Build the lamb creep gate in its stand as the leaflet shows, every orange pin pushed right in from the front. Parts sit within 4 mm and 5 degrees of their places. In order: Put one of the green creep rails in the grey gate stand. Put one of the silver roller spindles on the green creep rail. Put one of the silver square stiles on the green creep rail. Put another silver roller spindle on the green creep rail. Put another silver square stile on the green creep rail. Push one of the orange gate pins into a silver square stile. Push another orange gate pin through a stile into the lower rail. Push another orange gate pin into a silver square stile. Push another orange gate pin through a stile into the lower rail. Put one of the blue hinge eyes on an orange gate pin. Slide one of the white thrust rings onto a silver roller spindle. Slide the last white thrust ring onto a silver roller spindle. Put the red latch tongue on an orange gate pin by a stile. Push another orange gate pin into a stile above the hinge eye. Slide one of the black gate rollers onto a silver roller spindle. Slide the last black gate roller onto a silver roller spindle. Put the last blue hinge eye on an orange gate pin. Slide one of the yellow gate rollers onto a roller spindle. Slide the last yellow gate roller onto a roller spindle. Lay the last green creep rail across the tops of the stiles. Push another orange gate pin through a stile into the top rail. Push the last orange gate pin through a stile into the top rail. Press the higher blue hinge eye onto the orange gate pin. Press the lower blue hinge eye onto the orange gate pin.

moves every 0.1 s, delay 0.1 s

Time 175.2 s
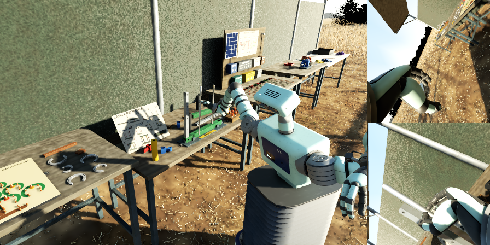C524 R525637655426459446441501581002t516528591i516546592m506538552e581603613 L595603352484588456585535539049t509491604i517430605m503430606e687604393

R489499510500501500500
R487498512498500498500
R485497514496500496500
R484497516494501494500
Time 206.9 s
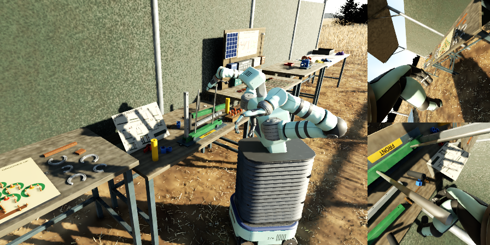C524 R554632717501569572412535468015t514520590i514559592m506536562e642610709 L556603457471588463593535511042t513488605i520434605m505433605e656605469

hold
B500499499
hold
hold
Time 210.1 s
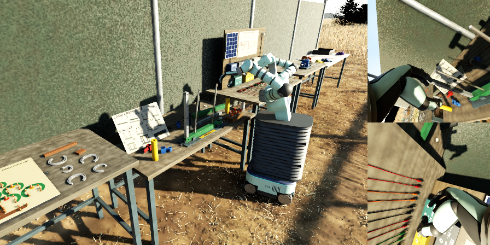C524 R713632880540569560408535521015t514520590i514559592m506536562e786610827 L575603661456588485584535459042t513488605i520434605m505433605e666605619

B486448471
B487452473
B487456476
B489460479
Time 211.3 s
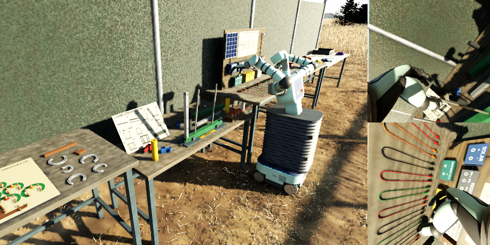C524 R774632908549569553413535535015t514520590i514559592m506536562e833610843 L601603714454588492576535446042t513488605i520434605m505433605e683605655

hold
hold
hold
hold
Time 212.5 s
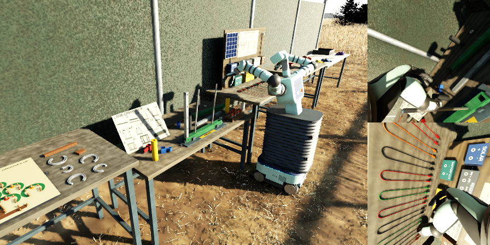C524 R774632908549569553413535535015t514520590i514559592m506536562e833610843 L589627727477595480580507440042t513488605i520434605m505433605e658603665

L481542519497501491500
L482542519499501492500
L482543518500501492500
L482543517500501493500
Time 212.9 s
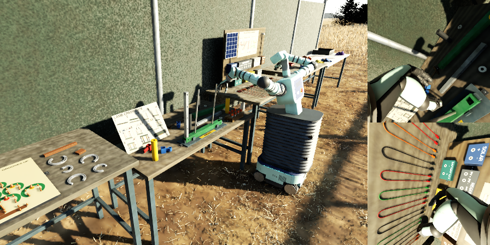C524 R774632908549569553413535535015t514520590i514559592m506536562e833610842 L581647736491597477579493439042t513488605i520434605m505433605e644609672

L483543517501501495500
L483543517503501496500
L482543517504501496500
L482543517505502497500
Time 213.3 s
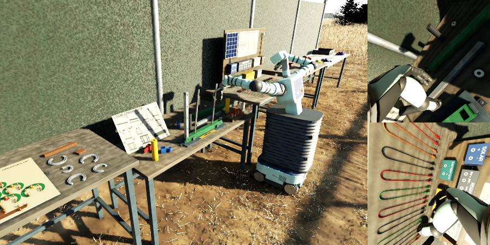C524 R774632907549569553413535535015t514520590i514559592m506536562e833610842 L573668744500598479577486438042t513488605i520434605m505433605e633619680

L482543517507502499500e484521516
L482542517508502500500
L482540517509502501500
L482540516509502502500
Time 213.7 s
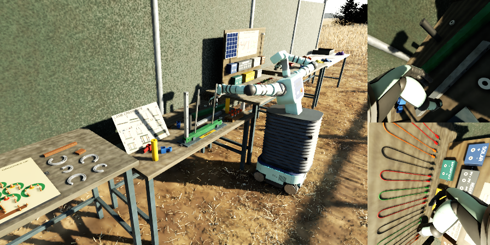C524 R774632907549569553413535535015t514520590i514559592m506536562e834610842 L565688753503599488575490434042t513488605i520434605m505433605e627630687

L485532513508502503500
L490522510507502503500
L495509505
L499501501
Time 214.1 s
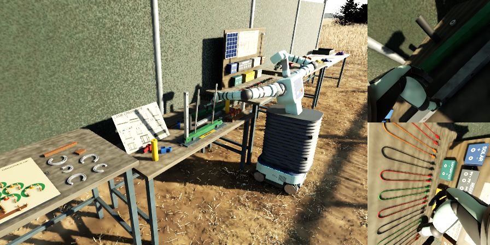C524 R774632907549569553413535535015t514520590i514559592m506536562e834610842 L559701759501600499573499432042t513488605i520434605m505433605e624638691

L501497500501500501500
hold
L500498499
hold
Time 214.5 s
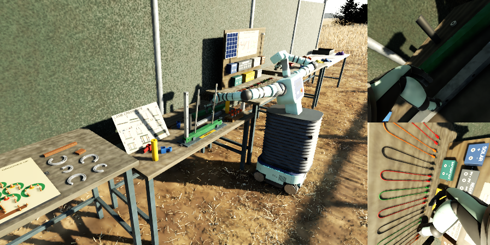C524 R774632907549569553413535536015t514520590i514559592m506536562e834610842 L559701759500600500573500432042t513488605i520434605m505433605e624638691

L501500500
L500510500
L500521500
L500524499
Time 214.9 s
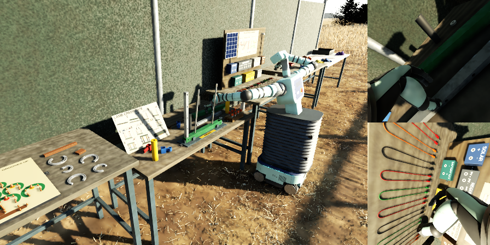C524 R774632907549569553413535535015t514520590i514559592m506536562e834610842 L559705759500600500573500432042t513488605i520434605m505433605e624641692

L500522499
L501516500
L501510499
hold
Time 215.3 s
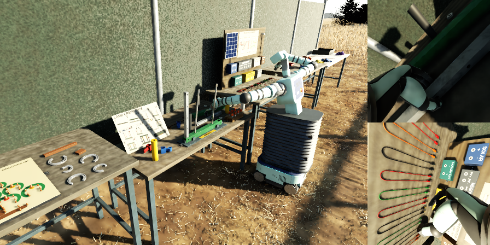C524 R774632907549569553413535535015t514520590i514559592m506536562e834610842 L558714759500600500573500432042t513488605i520434605m505433605e624645693

hold
L501498500
hold
Lt501494500i498506500m498506500
Lt502484500i498511501m498512501
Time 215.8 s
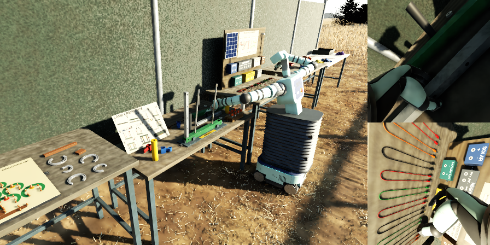C524 R774632907549569553413535536015t514520590i514559592m506536562e834610842 L559715759500600500573500432039t513487605i519435606m505435605e624645694

Li499511501m499512501
Li499511500m500511500
Lt501489499i499508499m500508499
Lt501484497i499512497m500512496
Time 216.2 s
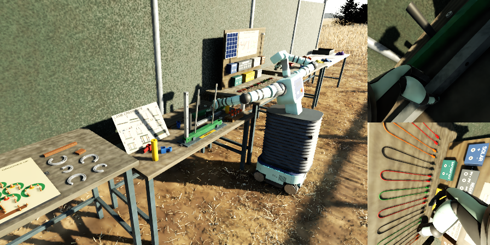C524 R774632907549569553413535536015t514520590i514559592m506536562e834610842 L559715759500600500573500432021t514478606i518445607m503445607e624645694

Lt502479495
Lt502477493
Lt501476493
Lm501511496
Lt501476492
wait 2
L501495499
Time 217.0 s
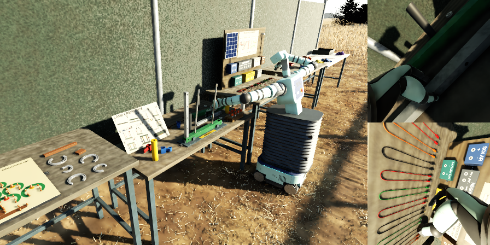C524 R774632908549569553413535535015t514520590i514559592m506536562e834610842 L559715759500600500573500432018t513475606i518444607m503445607e624645694

L501489499
L500481500
L501474500
L502471500
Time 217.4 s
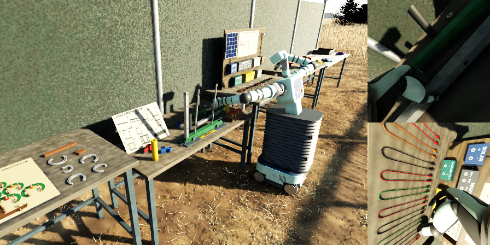C524 R773631907549569553413535535015t514520590i514559592m506536562e834610842 L558710759500600500573500432018t513475606i518444607m503445608e624642692

L502472500
L501478500
L500485500
L500490499
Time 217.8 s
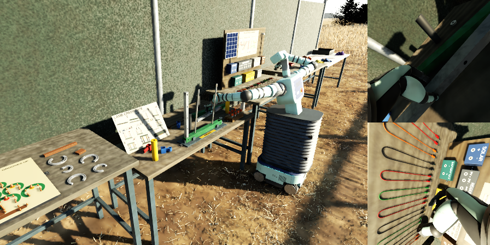C524 R774631907549569553413535536015t514520590i514559592m506536562e834610842 L559701759500600500573500432018t513475606i518444607m503444608e624638691

hold
L502496500
hold
L502496499500500501500
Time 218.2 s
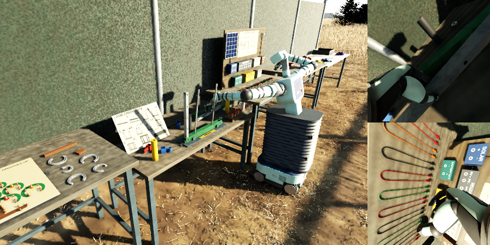C524 R774631907549569553413535536015t514520590i514559592m506536562e834610842 L559700759500600500573500432018t513475606i518444607m503444608e624638691

L504491492498501503500
L507485485496502505500
L510476477493504507500
L512470471490505509500
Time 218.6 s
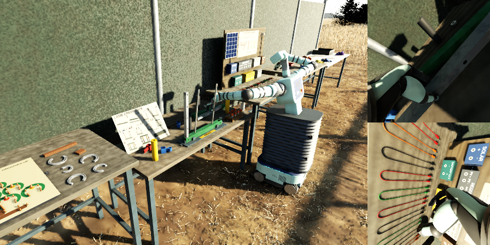C524 R774631907549569553413535536015t514520590i514559592m506536562e834610842 L560696754494600496571501430018t513475606i518444607m503444608e628632685

L512467471489505511500
L510467474488504511500
L508467478488504511500
L506468481488504511500
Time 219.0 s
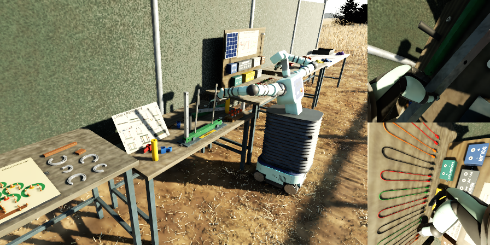C524 R774631907549569553413535536015t514520590i514559592m506536562e834610842 L563683741477595480566501425018t513475606i518444607m503444608e635620677

L505469483488503511500
L504469485488502511500
L503470488487502511500
L503472490487502510500
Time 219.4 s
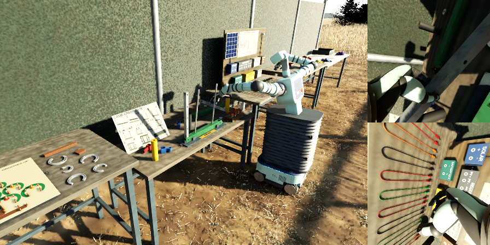C524 R774631907549569553413535536015t514520590i514559592m506536562e834610842 L564670734460585465563498422018t514475606i518444607m504444608e640613674

L502474492487502510500
L500476493487501510500
L500479494487501510500
L501481494487501510500
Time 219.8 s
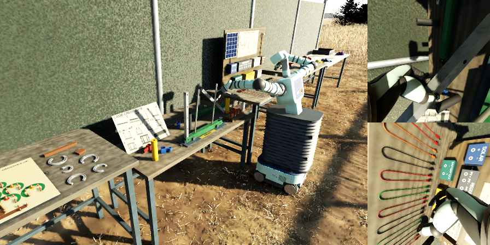C524 R774631907549569553413535536015t514520590i514559592m506536562e834610842 L563660730447569451562492422018t514475606i518444607m504444608e642611673

L501483495486500509500
L500486496486500509500
L500490497486500509500
L501493496486500508500
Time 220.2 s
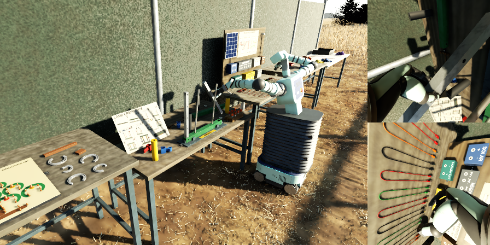C524 R774631907549569553413535536015t514520590i514559592m506536562e834610842 L562654727437549439563485424018t515474606i518443607m504444608e640612674

L501495496485500508500
L501498496485499507500
L502500497488499506500
L502500498492500504500
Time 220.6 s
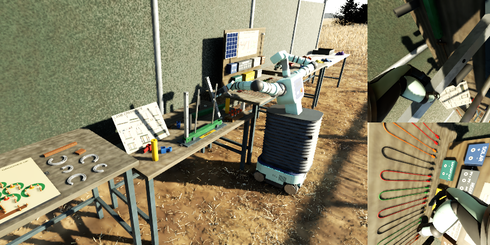C524 R774631907549569553413535535015t514520590i514559592m506536562e834610842 L562653725434527430566476428018t515474606i518443607m504444608e638616675

L502498498496500502500
hold
hold
hold
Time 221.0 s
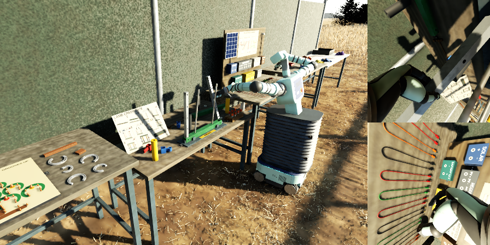C524 R774631907549569553413535536015t514520590i514559592m506536562e834610842 L562653725433521429566474430018t515474606i518443607m504444608e637616676

L501504499499500497500
L501510498498501494500
L500509499498501495500
L499506500
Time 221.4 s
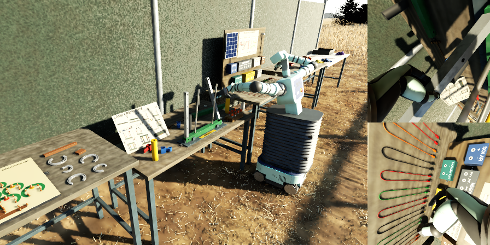C524 R774631907549569553413535536015t514520590i514559592m506536562e834610842 L562656724434523429564469430018t515474606i518443607m504444608e637617676

L497502500
L495498499
L497497499500500502500
L502497500501500504500
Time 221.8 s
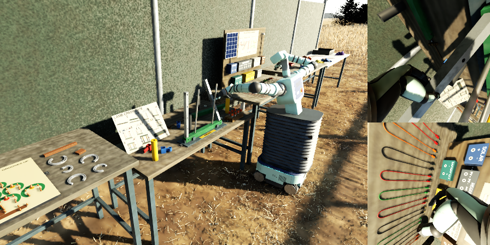C524 R774631907549569553413535535015t514520590i514559592m506536562e834610842 L560658724434523429564468430018t515474606i518443607m504444608e636618677

L510496501500500506500
L517495501500500509500
L519495500500500511500
L520497500500500510500
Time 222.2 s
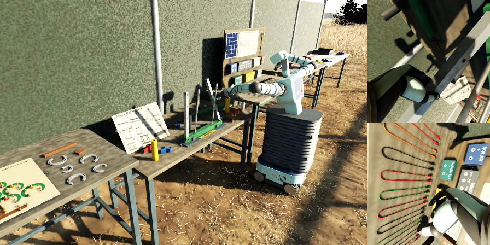C524 R774631907549569553413535536015t514520590i514559592m506536562e834610842 L564657724431516429567476430018t515474606i518443607m504444608e637617675

L520498501500500510500
L519499501499500510500
L518501500499500510500
L517502500500499509500
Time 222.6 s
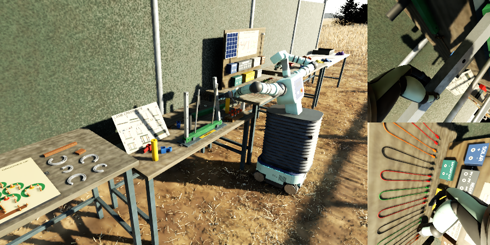C524 R774632907549569553413535536015t514520590i514559592m506536562e834610842 L572657725429505429570486430018t514474606i518443607m503444608e637618675

L512506500500499505500
L506509499
L503508499
hold
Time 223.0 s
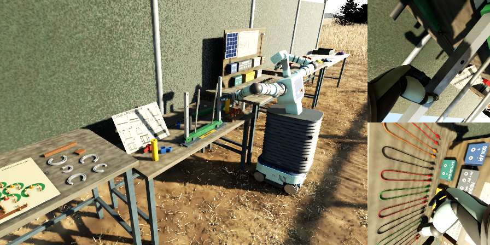C524 R774632908549569553413535535015t514520590i514559592m506536562e833610843 L577658725430500429571492430018t508474605i518443607m504445607e636621676

hold
hold
hold
hold
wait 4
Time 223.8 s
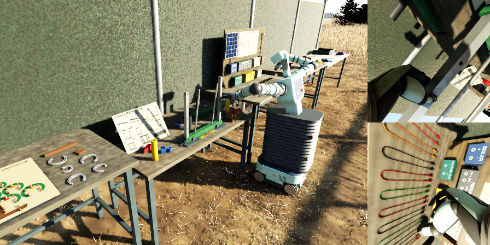C524 R774632908549569553413535535015t514520590i514559592m506536562e833610843 L577658725430500429571492430017t508474605i518443607m503446607e636621676

hold
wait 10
L500498499
L500493499
L499489499
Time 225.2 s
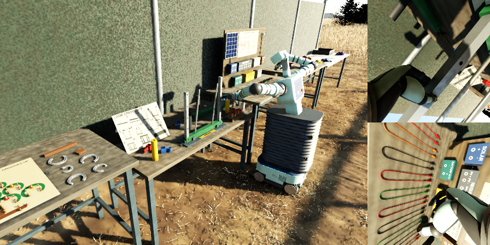C524 R774632908549569553413535535015t514520590i514559592m506536562e833610843 L577658725430500429571491430017t509474605i518443607m504447607e636620675

L500486499
L502488499
hold
hold
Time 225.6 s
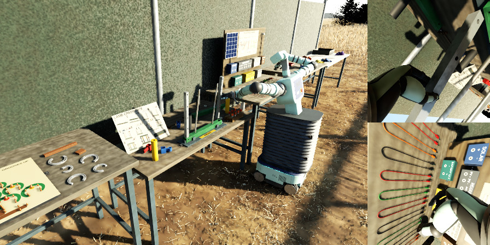C524 R774631907549569553413535536015t514520590i514559592m506536562e834610842 L577654724430501429571491430017t513474606i518442607m504447607e638617675

hold
L496498499500501497500
L492497499500501494500
L487497499500502491500
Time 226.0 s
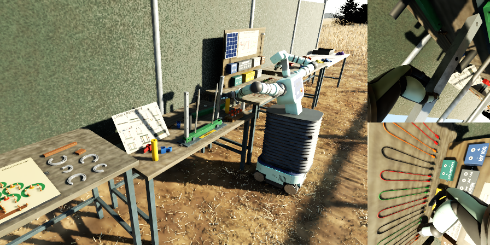C524 R774631907549569553413535536015t514520590i514559592m506536562e834610842 L575655724429503429570488430017t513474606i518442607m504447607e638616675

L483497499500503489500
L482496498500503488500
L482496498500503488500
L485496499500503490500t498495498
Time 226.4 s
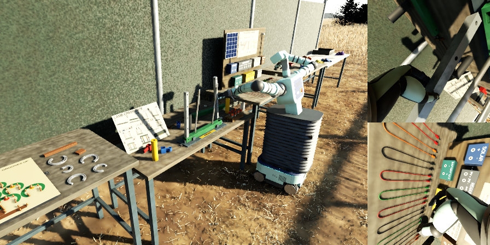C524 R774631907549569553413535536015t514520590i514559592m506536562e834610842 L567655724428515432564476427017t513474606i518442607m504447607e640614674

L490496500501502493500t498493496
L496496500t498489495
Lt499483493
Lt500477492i500510497m500506497
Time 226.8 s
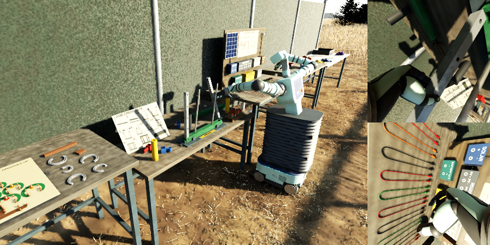C524 R774631907549569553413535536015t514520590i514559592m506536562e834610842 L563655724429522433560471426018t512478605i518445607m504449606e640613674

Lt501474491
hold
hold
hold
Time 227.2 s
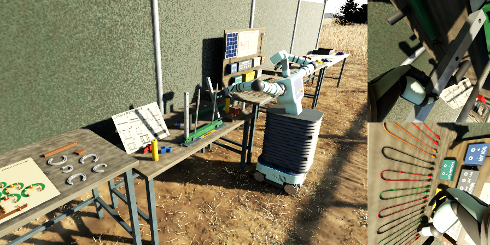C524 R774631907549569553413535536015t514520590i514559592m506536562e834610842 L563655724429522433560471426017t512473604i518442607m505446607e640613674

hold
L502497500
hold
hold
